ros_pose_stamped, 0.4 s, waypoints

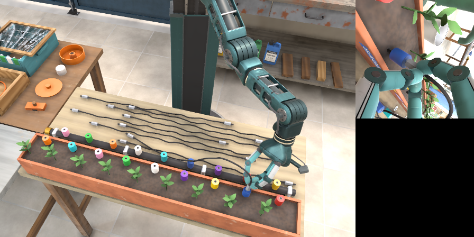R 687 147 158, 55 -56 -62, 21 -63 75, 1, tips 0 3 142, 10 6 151, -10 6 151. Base. Camera 1106 -77 982, -63 0 -78, 0 100 0
pose: {position: {x: 0.6874, y: 0.1472, z: 0.1578}, orientation: {x: 0.874, y: 0.216, z: 0.223, w: 0.373}}
gripper: {position: 0.0014}
thumb: {thumb_x: 0.0000, thumb_y: 0.0033, thumb_z: 0.1422}
index: {index_x: 0.0102, index_y: 0.0059, index_z: 0.1511}
middle: {middle_x: -0.0104, middle_y: 0.0060, middle_z: 0.1508}
base: {forward: 0.0000, left: 0.0000, turn_left: 0.000}

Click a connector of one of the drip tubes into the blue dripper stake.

pose: {position: {x: 0.6882, y: 0.1454, z: 0.1444}, orientation: {x: 0.879, y: 0.222, z: 0.210, w: 0.366}}
gripper: {position: 0.0509}
thumb: {thumb_x: 0.0000, thumb_y: 0.0229, thumb_z: 0.1244}
index: {index_x: -0.0335, index_y: -0.0192, index_z: 0.0985}
middle: {middle_x: 0.0336, middle_y: -0.0190, middle_z: 0.0978}
base: {forward: -0.0002, left: 0.0000, turn_left: 0.000}
